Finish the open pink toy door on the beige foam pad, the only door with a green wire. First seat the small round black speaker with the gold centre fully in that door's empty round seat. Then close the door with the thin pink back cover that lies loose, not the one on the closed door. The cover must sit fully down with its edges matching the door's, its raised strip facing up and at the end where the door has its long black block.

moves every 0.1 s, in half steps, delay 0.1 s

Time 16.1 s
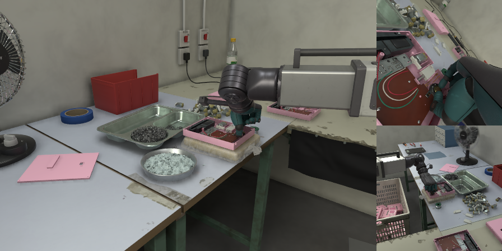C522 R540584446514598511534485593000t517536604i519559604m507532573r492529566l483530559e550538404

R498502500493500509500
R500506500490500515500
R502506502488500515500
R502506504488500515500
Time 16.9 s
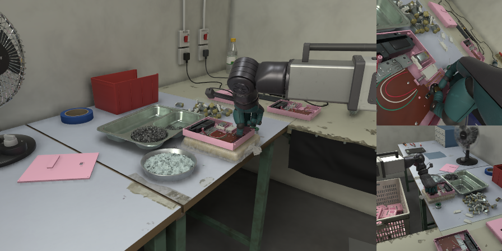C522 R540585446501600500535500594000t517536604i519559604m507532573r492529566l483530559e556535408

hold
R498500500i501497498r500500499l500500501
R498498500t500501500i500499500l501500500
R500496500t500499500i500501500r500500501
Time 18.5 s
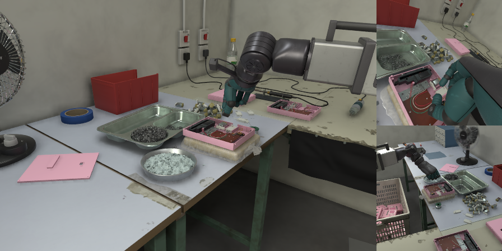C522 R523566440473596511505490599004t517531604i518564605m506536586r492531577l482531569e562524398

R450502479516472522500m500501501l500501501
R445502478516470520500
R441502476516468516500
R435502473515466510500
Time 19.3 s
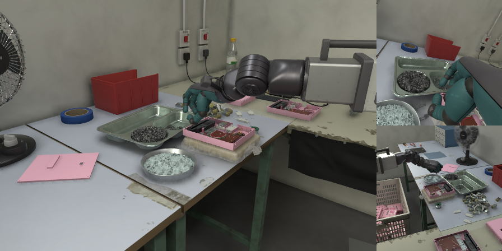C522 R496566429453588511462468587004t517531604i518564605m506536587r492531578l482532570e556532393

R424502466514464501500
R424502464514464501500
R422502462516466502500
R421502460518466502500
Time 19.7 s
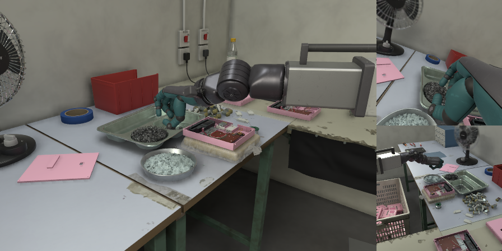C522 R479566421451587509441459570004t517531604i518564605m506536587r492531578l482532570e546535393

R421504460518466500500
R419502460515466494500
R421500460511468487500
R428500463506472477500
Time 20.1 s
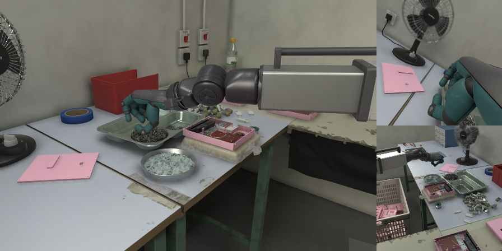C522 R462566412454588508424456548004t517531604i518564605m506536587r492531578l482532570e533535392

R436504468503476472500
R443514472501478470500
R447524473501480470500
R447540473501480468500
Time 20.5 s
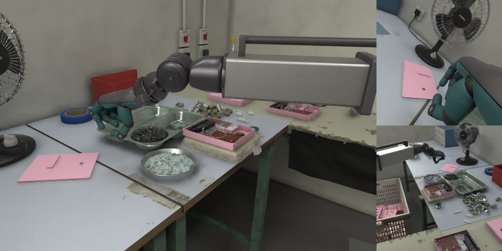C522 R450569406474596504410474534004t517531604i518564605m506536587r492531578l482532570e514529392

R449552473499480470500
R453558475500482480500
R462552480503484492500
R477532488
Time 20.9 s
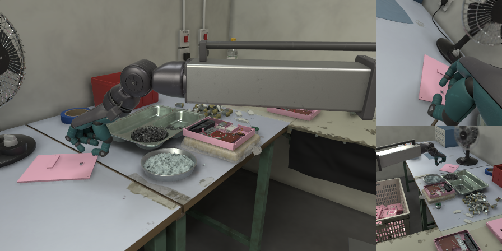C522 R440582400489599503403489520004t517531604i518564605m506536587r492531578l482532570e499535392

hold
hold
hold
hold
hold
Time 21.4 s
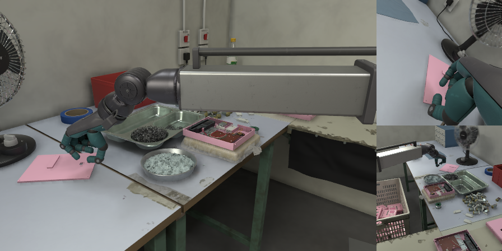C522 R440582400488599503403488520004t517531604i518564605m506536587r492531578l482532570e498536392

hold
R502500500
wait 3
Rm500498502
Rm499505509
Rm499506509
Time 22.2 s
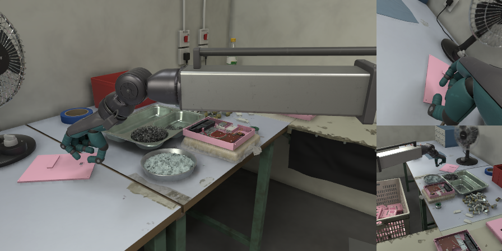C522 R440583400488599503403488520004t517531604i518564605m506536590r492531578l482532570e498536392

Rm499506509
Rm500507508
Rm500508508
Rm499508508
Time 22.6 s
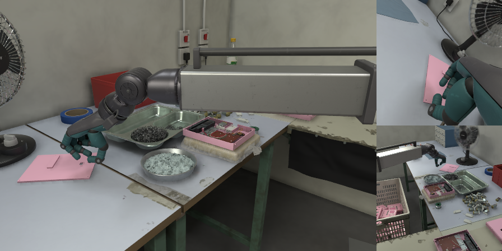C522 R440583400488599503403488520009t517531604i518564605m505546601r492531578l482532570e498536392

Rm499509507
Rm500509507
Rm500510506
Rm500510506
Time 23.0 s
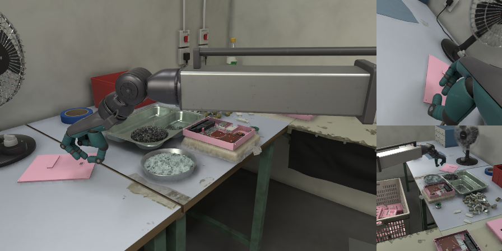C522 R440583400488599503403488520014t517531604i518564605m505556610r492531578l482532570e498536392

Rm500511505
R498502500m500511505
R498516500m500511504
R498530502m500512504
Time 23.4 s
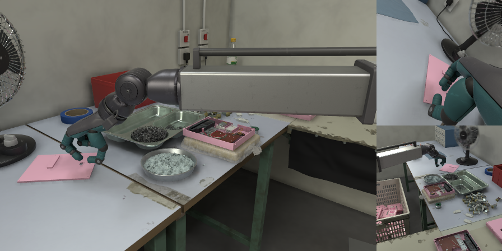C522 R440585400489599503403488520021t517531604i518564605m504571617r492531578l482532570e498537392

R498534502m500512503
R500530500m500512502
R500524500m500512502
R502516498m500510501
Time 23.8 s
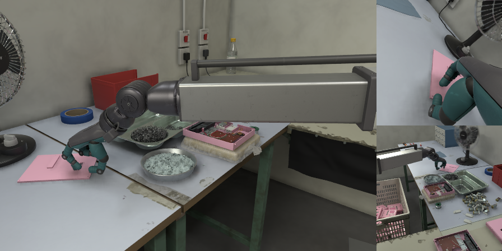C522 R440591400488599503403488520029t517531604i518564605m504586619r492531578l482532570e498543392

R513508489m500507501
R526506477m501506501
R538506464m502503501
R550504455m502500502
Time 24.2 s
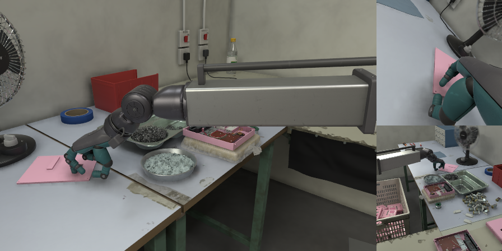C522 R445591395487599503403487520033t517531604i518564605m504595620r492531578l482532570e504544388

R553504452m502496503
R553504450m501495503
R553504450m499495503
R555506452m498495503
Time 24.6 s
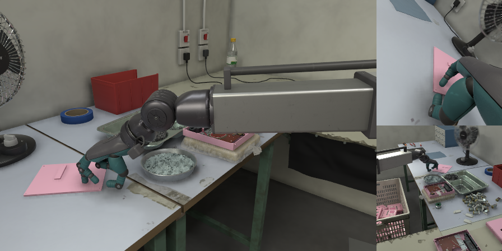C522 R456591385487599503403487520034t517531604i518563605m505597623r492531578l482532570e515543378

R553506450m497497502
R553506452m498499501
R546508457m500501500
R537506466m502501499
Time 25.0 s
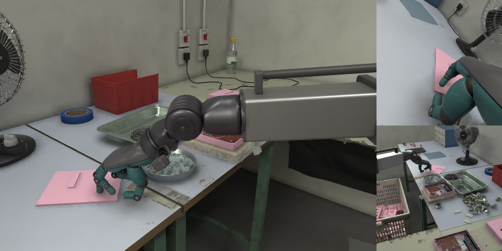C522 R467591375487599503403486520036t517531604i518564605m502601624r492531578l482532570e527543369

R522498480m505499499
R507490493m506498499
R500480500m504498499
R498476502m500499500
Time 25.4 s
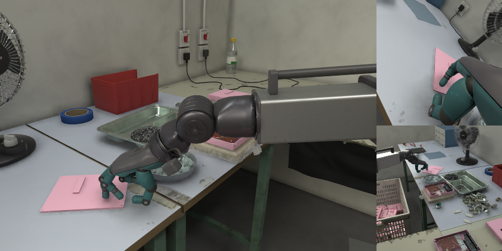C522 R470589372488599503403488520036t517531604i518564605m507600622r492531578l482532570e529541367

R498484500m498500501
Rm497500501
hold
hold
R477488510t499500500m501448482
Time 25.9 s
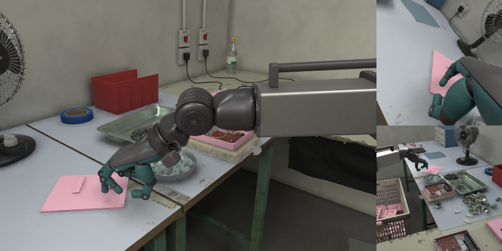C522 R470587372488599503403488520036t517531604i518564605m504600623r492531578l482532570e529539367

R452478521500498500500m502437466
R433482529500486496500
R427490532499476492500
R427496532499472488500
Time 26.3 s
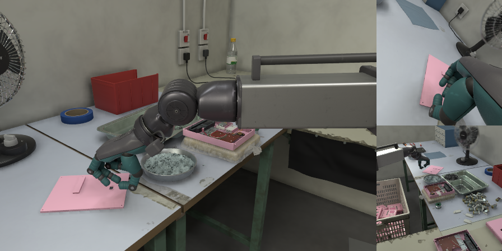C522 R457583378492600502401492511005t517531604i518564605m506538591r492531578l482532570e515535375

R431500529499470488500m500498497
R442502526499472490500m500499497
R456502519499478492500
R475500511500488496500t501500500
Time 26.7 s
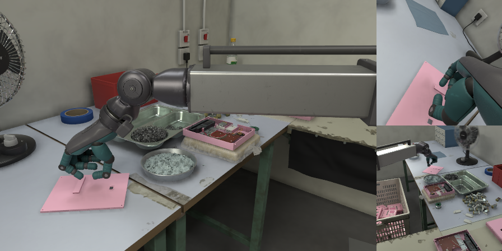C522 R445583383500600501400500490004t516531604i518564605m506537587r492531578l482532570e497534385

hold
hold
hold
R486518503
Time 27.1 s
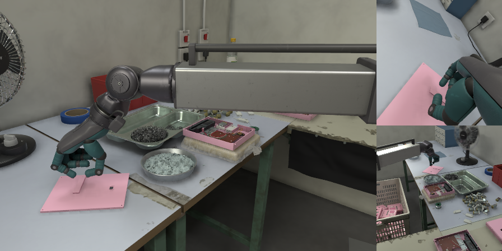C522 R444583383500600500401500489004t517531604i518564605m506537587r492531578l482532570e496533386

R475534507500502500500
R479540506
R486536505
R494528503
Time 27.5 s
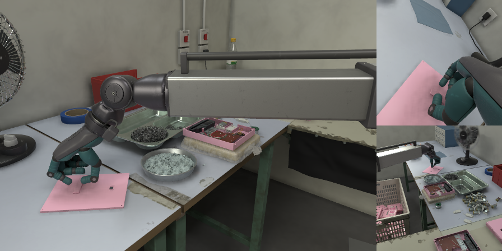C522 R440591384500600500401500489004t517531604i518564605m506537587r492531578l482532570e492540387

R498522500
R500512500
hold
Ri499502501
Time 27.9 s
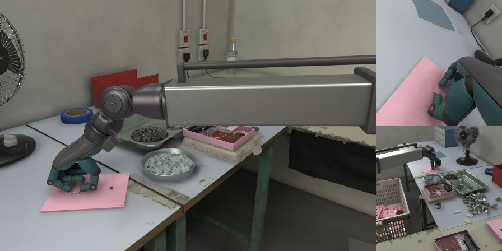C522 R439593384500600500401500489003t517532604i518563604m506537587r492531578l482532570e492542387

Ri499502502
Rt500502500i499500501
R500504500t500505500i500497501
Ri500496500
Rt500499500
Rt500498500i500496500
Ri500496500
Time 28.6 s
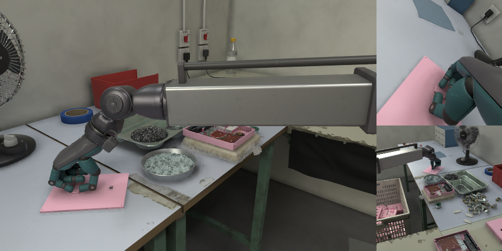C522 R440593384500600500401500489000t517533604i519558603m506537587r492531578l482532570e492543387

Ri500496500
Rt500501500i500499500
Rt501505499i501498499m501499498r500499497l501500498
Rt501505498m501498496r500499496l502499497
Rt501505498i501497498m500498496r500499496l502499496
Ri500496498m500498496r500499496l501499496
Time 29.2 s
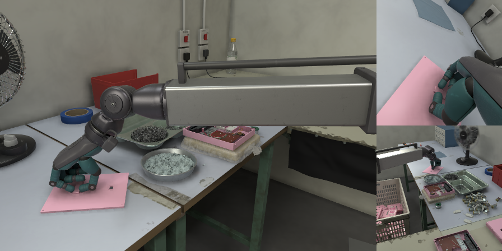C522 R440593385500600500401500490000t518535604i520558603m506535583r492530575l483531566e492542387

Rt500503498m500498496r500499496l501500497
Rt500503498m500499496r500499496l501500497
Rt500504497i501494497m500499496r500499496l501500497
Rm500499496r500499496l501500497
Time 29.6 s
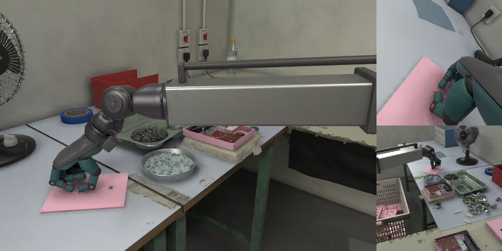C522 R440593384500600500401500489000t518536604i519558603m507533578r492529570l483531562e492542387

Rt500505497i501493497m500499496r500499496l501500497
R498502500m500499496r500499496l501500497
Rm500499496r500500496l501500497
R500500500
Rm500500497r500500497
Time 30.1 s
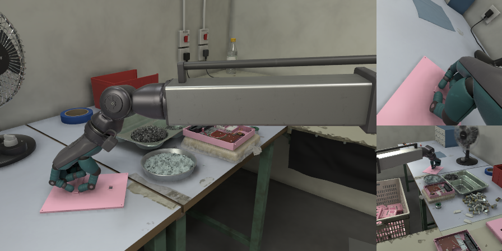C522 R440593384500600500401500489000t517536605i519558604m507532573r492528566l483531558e492542387

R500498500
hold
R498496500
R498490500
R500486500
